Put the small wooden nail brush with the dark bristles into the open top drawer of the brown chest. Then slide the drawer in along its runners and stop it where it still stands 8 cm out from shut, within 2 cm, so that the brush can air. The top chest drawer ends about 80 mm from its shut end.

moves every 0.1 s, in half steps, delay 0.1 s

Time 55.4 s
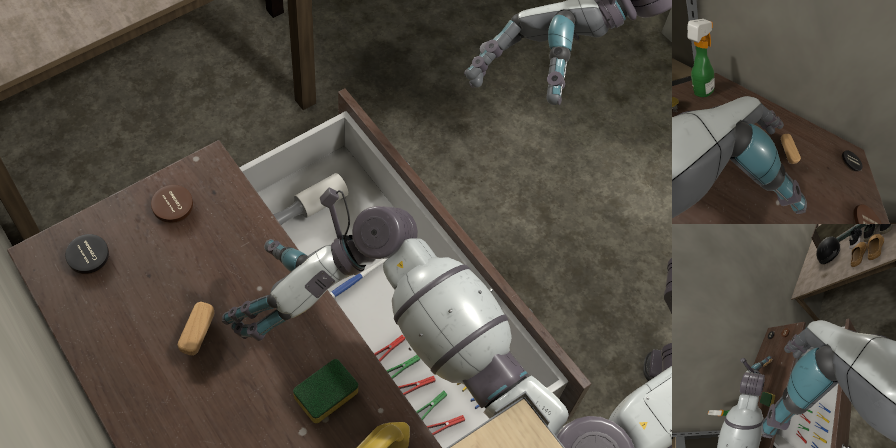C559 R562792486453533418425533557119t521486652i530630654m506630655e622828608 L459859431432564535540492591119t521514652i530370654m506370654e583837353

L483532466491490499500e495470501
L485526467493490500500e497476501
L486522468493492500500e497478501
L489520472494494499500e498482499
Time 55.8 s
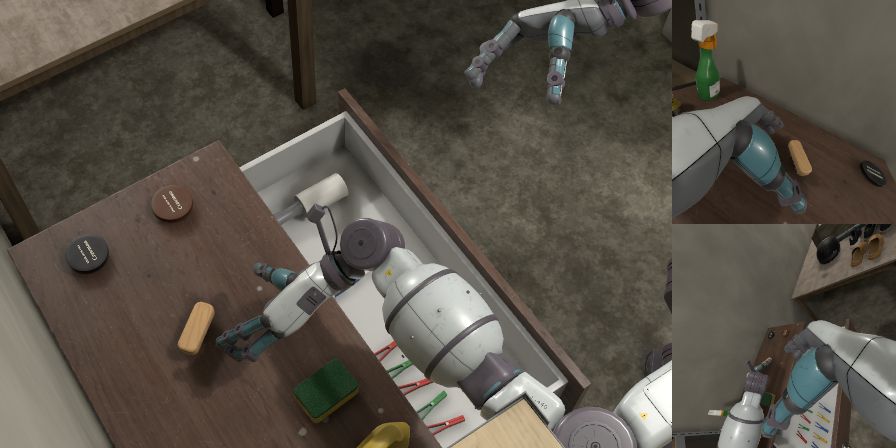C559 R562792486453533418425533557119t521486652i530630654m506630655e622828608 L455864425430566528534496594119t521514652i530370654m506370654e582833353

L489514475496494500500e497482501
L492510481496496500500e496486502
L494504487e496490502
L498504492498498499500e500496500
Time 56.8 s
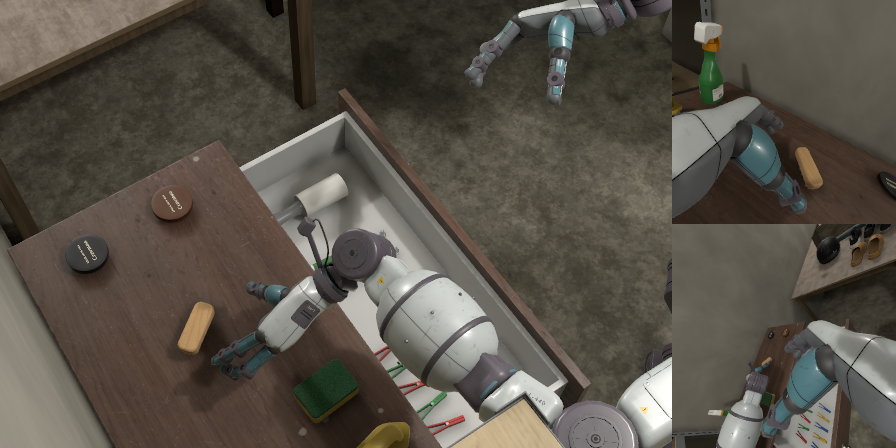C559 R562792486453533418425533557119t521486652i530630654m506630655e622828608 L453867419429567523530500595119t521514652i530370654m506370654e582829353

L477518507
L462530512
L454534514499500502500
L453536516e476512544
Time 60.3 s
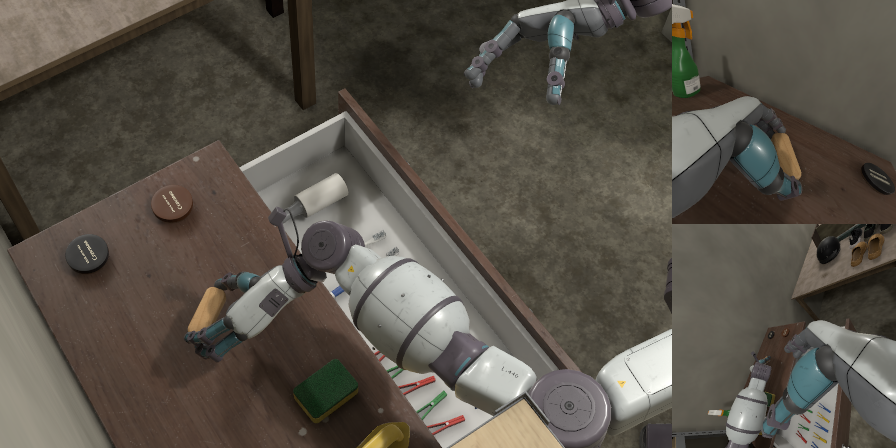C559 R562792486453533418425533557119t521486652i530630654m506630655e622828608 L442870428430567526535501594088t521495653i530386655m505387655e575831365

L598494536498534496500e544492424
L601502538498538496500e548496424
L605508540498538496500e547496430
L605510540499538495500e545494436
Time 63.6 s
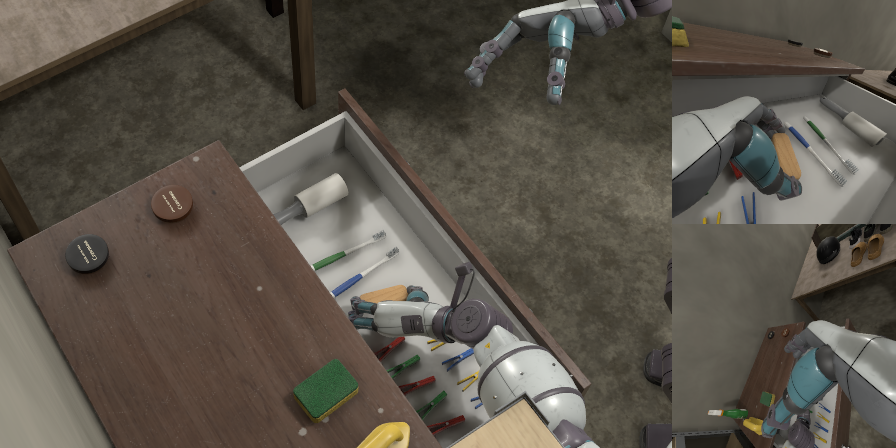C559 R562792486453533418425533557119t521486652i530630654m506630655e622828608 L516920456481573565596500528088t521495653i530386655m506387655e603845331

L500500500
hold
hold
hold
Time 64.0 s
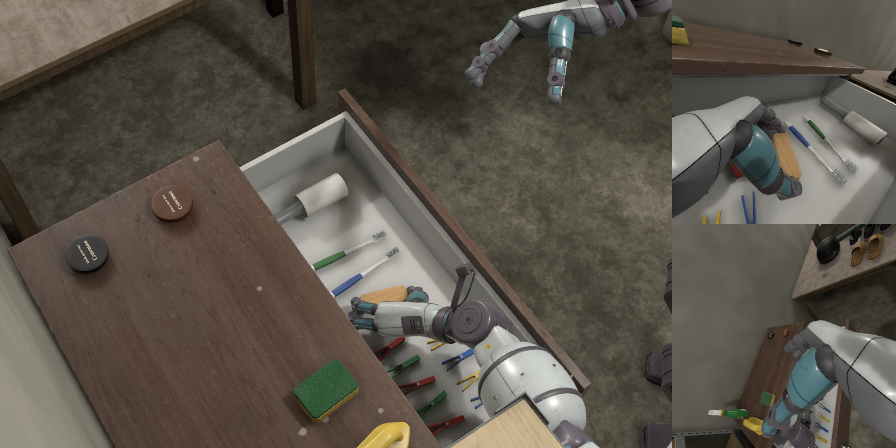C559 R562792486453533418425533557119t521486652i530630654m506630655e622828608 L516920456481573565596500528088t522495653i530386655m506387655e603846331

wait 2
R499504502 Lt501485500i499511500
R497518510501502498500t500503501i500497501m500496500 Lt500493501i499505501m500503500
R496538519502504497500t500507501i500493501m500493500 L500498500t500500501i500499500m500499500
R495562532501506494500t500510501i500490501m500490500 Lt500501500
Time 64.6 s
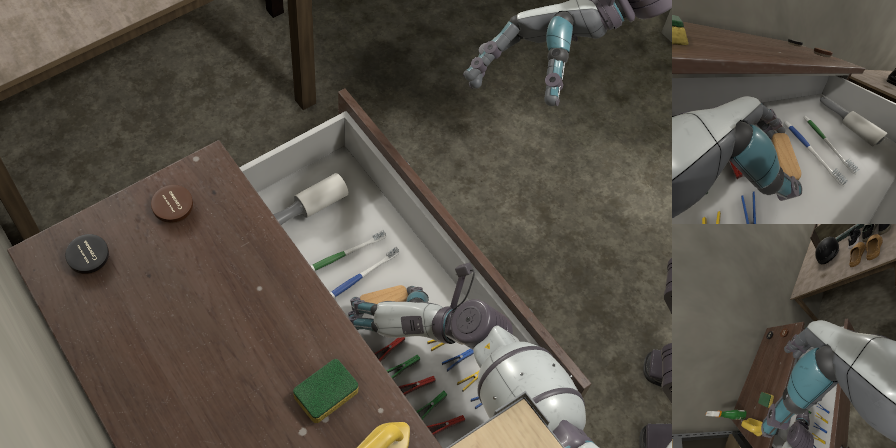C559 R561796487452535419426534558117t521489653i530626655m506627654e623831609 L516920456481573565596500528090t521497654i530386655m506386655e603846331

R494580541502506492500t500511500i500490500m500489500 L500496500i500499500
R490592548503508490500t500510500i500490500m500489500 Li500499500m500499500
R490596548504508489500t500510500i500490500m500489500 L502494501t500501500i500498500m500498500
R490598548504508489500t500511500i500490500m500489500 L503478502t500506500i500495500m500494500
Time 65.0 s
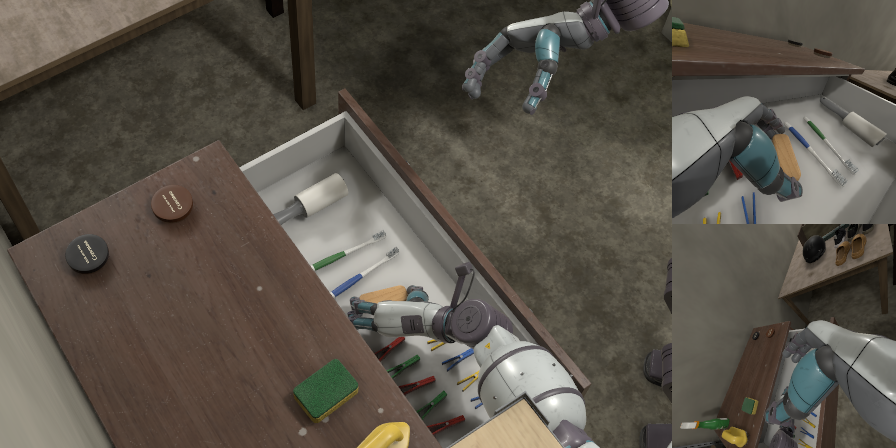C559 R559814497451539423432537563089t522503653i530612655m506613654e633840616 L516919456481573565596500528093t521498653i530384655m506384655e603846331

R490598548506508490500t500511500i500490500m500489500 L505458503t500510500i500492500m500492500
R491596550505508491500t500512500i500489500m500489500 L507434504t500510500m500491500
R491598550503508490500t500511500i500489500m500489500e558530528 L507418504t500507500i500495500e504458489
R492598549504510489500t500510500i500495500m500495500e556526524 L509402505e501452487
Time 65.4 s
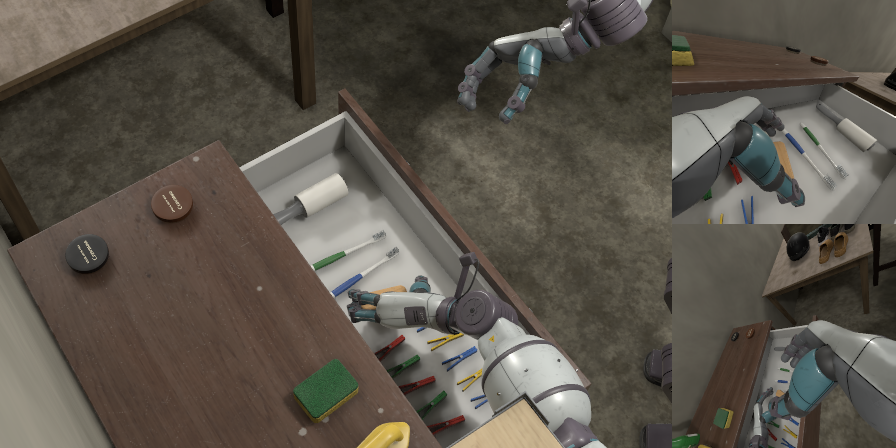C559 R557835507449545427438540567062t522517653i530599655m506599655e646848622 L518907457481573565596500528113t521509653i530375655m506375655e604840329

R491598546504510489500t500502500i500496500m500495500e548526517 L509394505e503452488
R490602540504510489500t500502500i500496500m500497500e542530511 L509390505t500501500e503452488
R487604534506510490500m500499500e534532506 L510390503e503454488
R488606523506508490500t501512498i500491498m500496499e522534499 L516392500e511456486
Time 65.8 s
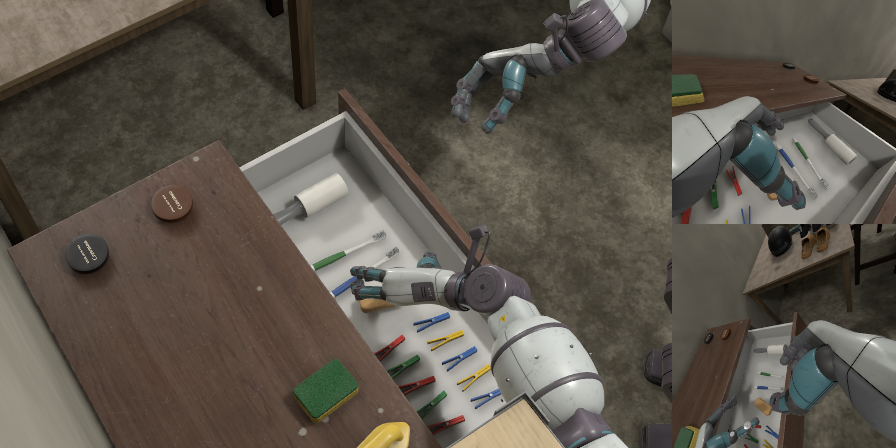C559 R555856516448551432446542573053t522521653i530594655m506594655e655854625 L520884458481573565596500528116t521511653i530374655m506374655e605831327

R490608513504508489500t500501500i500499500m500499500e513538494 L528398491e520458479
R489608503503510490500t500499500i500502500e502542485 L548412478e536464468
R489608496505510491500 L564426468e551470458
R491610492506510490500 L567450463e557482460
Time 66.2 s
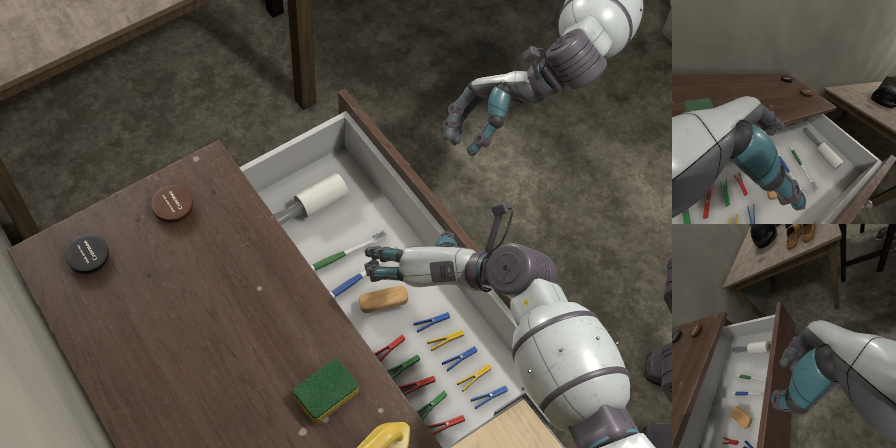C559 R552880518448557436453543577049t522523653i530593655m506593654e657863622 L529865454481573565596500528116t521510653i530374655m506374655e612823320

R489608491504508489500 L561468464e556486461
R488598493505508491500 L547482472
R491594492505508491500 L533490480
R491568495503506495500 L515492490
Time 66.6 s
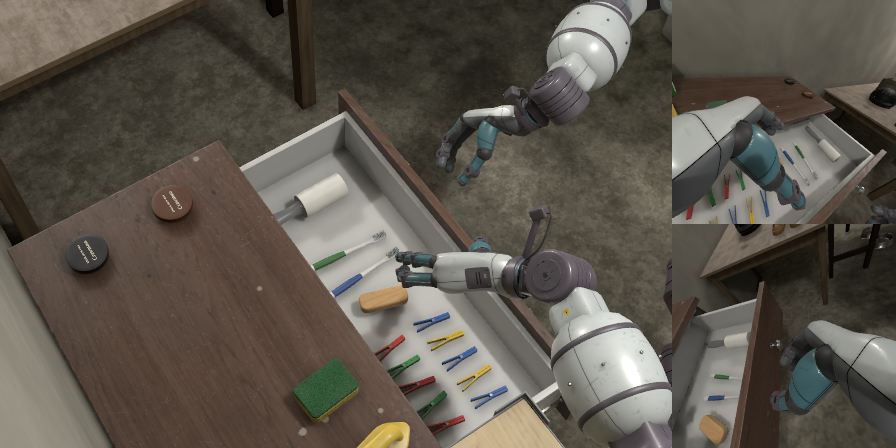C559 R550901516449563441461544581050t522523653i530593655m506593654e655873617 L539860448481573565596500528116t521510653i530374655m506374655e621821314

R496554495501504494500
R497528498
R498510499501502498500
L500500500
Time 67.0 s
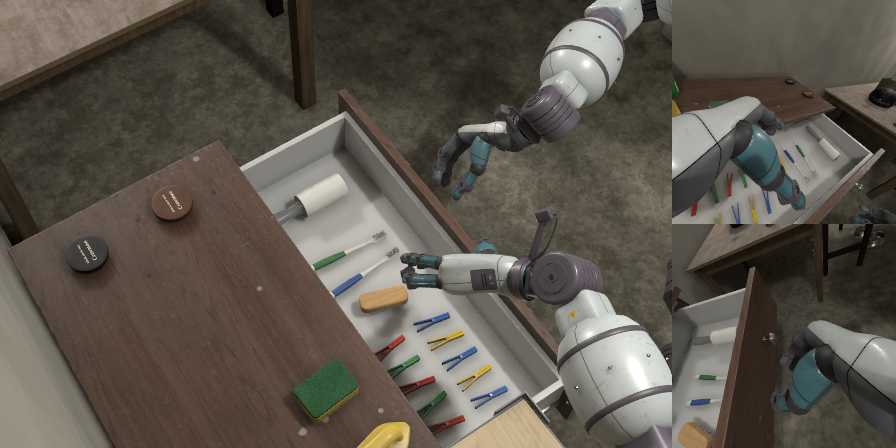C559 R549908516449564442463544582050t522523653i530593655m506593654e654876615 L540860448481573565596500528116t521510653i530374655m506374655e622821314

hold
R498500499
R485500491
R472502481e475502480
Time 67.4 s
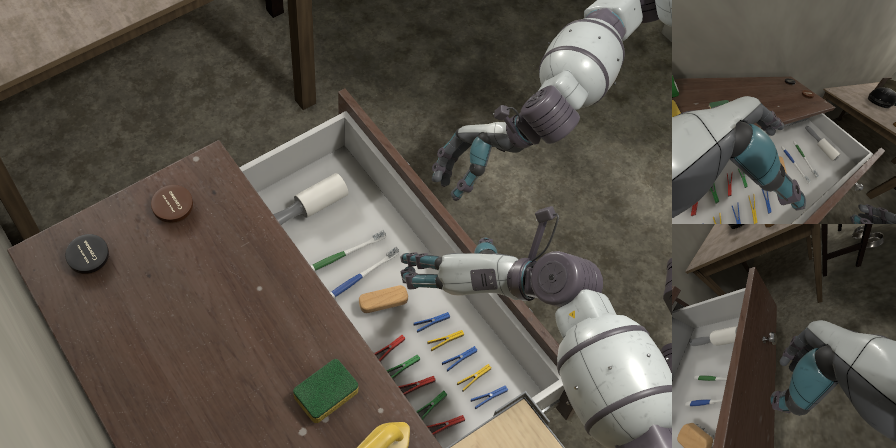C559 R548908515449564443463544582050t522523653i530593655m506593654e653876614 L540860448481573565596500528116t521510653i530374655m506374655e622821314

R463500476
R462500477
R463500476
R462498475
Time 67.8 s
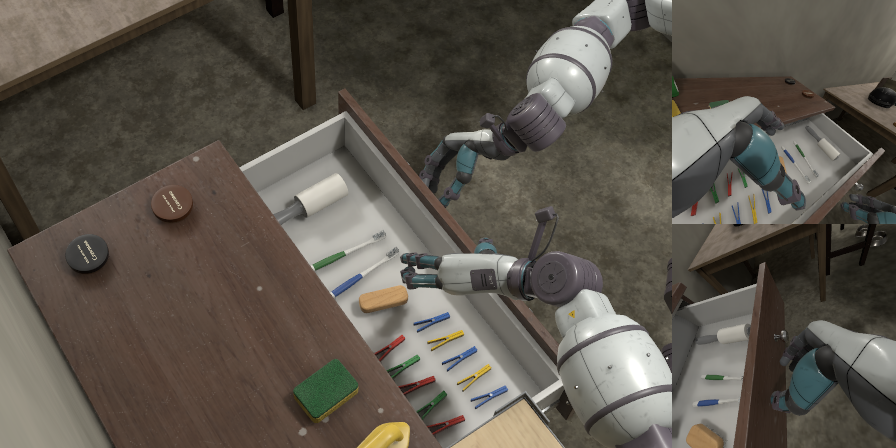C559 R541908510450565443463544582050t521523653i530593655m506593654e646877609 L540860448481573565596500528116t521510653i530374655m506374655e622820314

R450500467
R432502454
R417504443t509498502
R416504442t510498502i502500500
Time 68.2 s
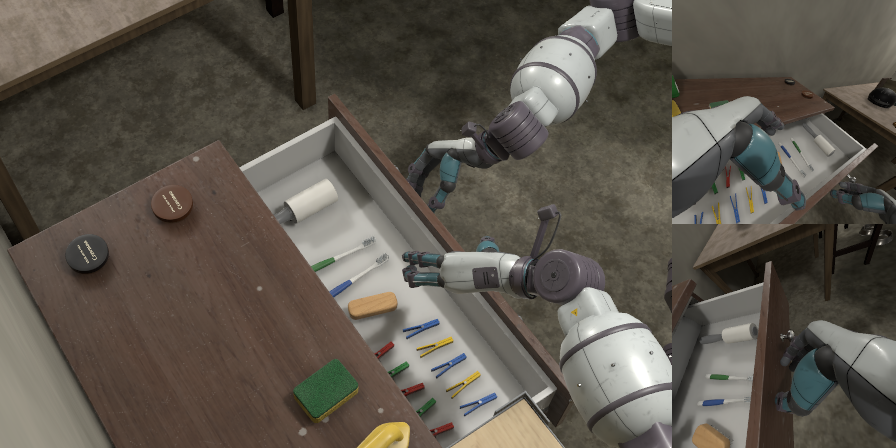C559 R532908504450565442463544582049t515524652i529593654m506593654e640878604 L540859448481574565596500528116t521510653i530374655m506374655e622820314

R418504446t511498502
R420504447t512497501
R418502446t512497501
R419502444t514498501i501500501
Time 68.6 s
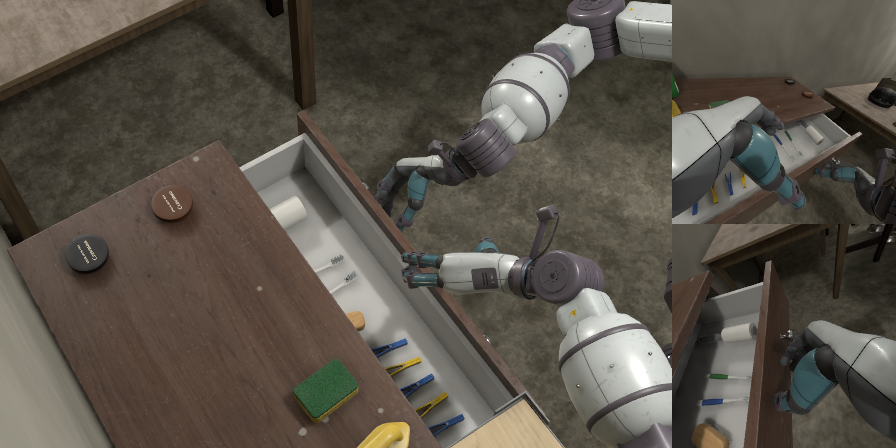C559 R515908493451565442462544581049t516523653i530593654m506593654e625879589 L540859448481574565596500528116t521510653i530374655m506374655e622820314

R423502446t514498501
R427502451t515498501i500500501
R439500458t515498501
R449500465t515498501i499500500 L498502499
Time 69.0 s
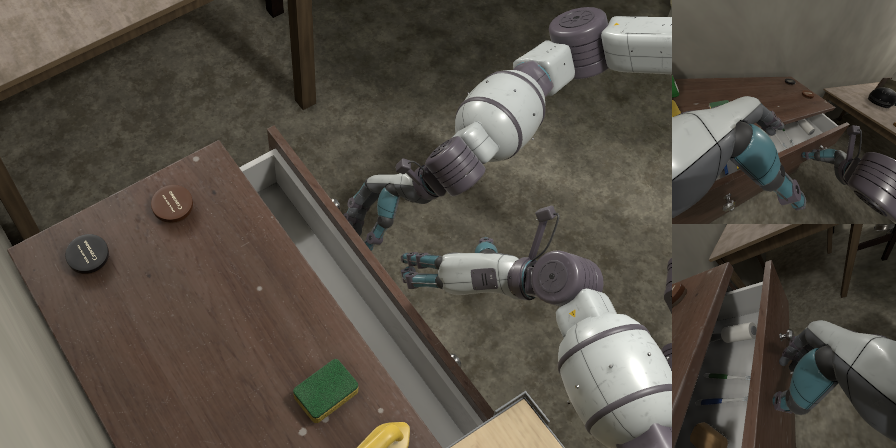C559 R502908484451565442462544581050t518523653i530593655m506593654e615878577 L540859448481574565596500528116t521510653i530374655m506374655e622820314

R460500473t515498500i499500499
R467500478t516497500
R476498486
hold
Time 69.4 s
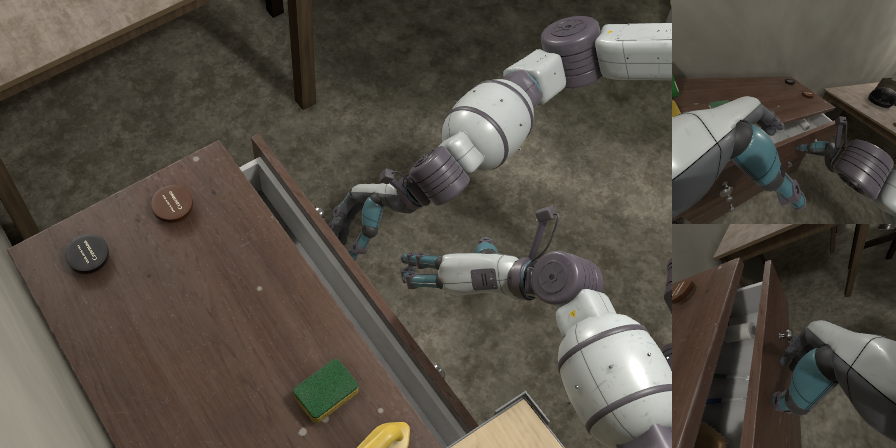C559 R496909480451565442462544581050t520523653i530593654m506593654e612877572 L540860448481573565596500528116t521510653i530374655m506374655e622820314

R502496504t515498501
R520496514t516498501
R538494525
R555490536t503500500
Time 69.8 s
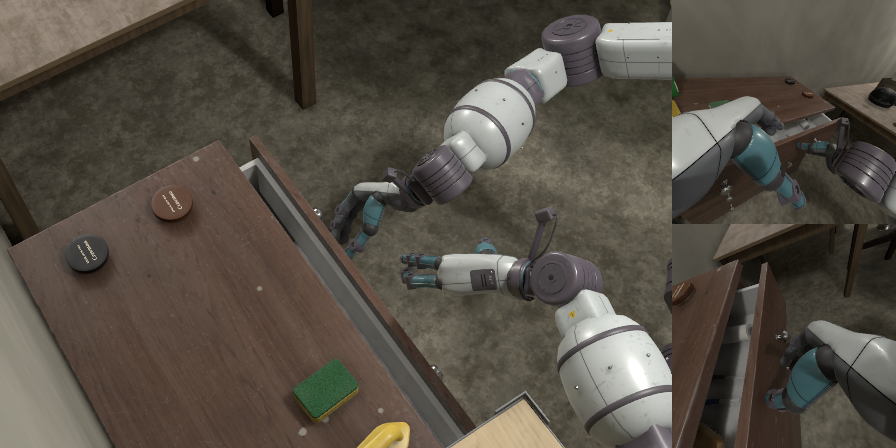C559 R499908482450565442463544582052t533521654i530593654m506593654e613877574 L540860448481573565596500528116t521510653i530374655m506374655e622820314

R563482543t490501500
R566476542t487502500
R557476537500500500500
R547478531t495501499
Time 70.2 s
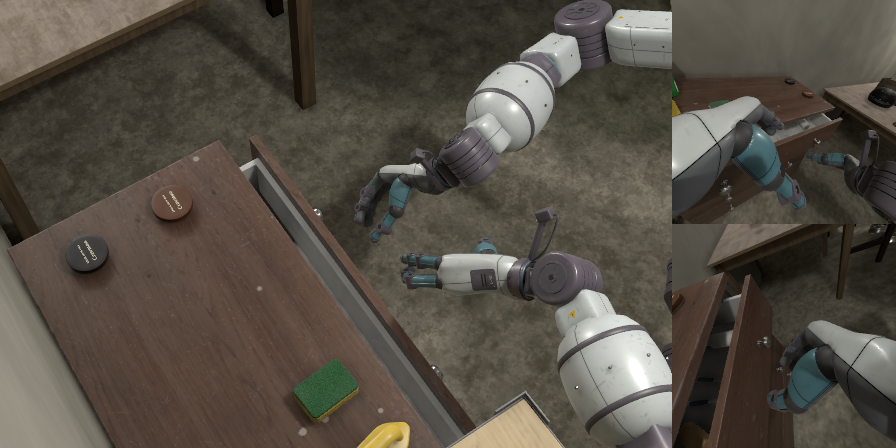C559 R513903491449564443463544582051t523522654i530593654m506593654e622877587 L540860448481573565596500528116t521510653i530374655m506374655e622820314

R533482522
R523488516t499500500
R514494508
hold
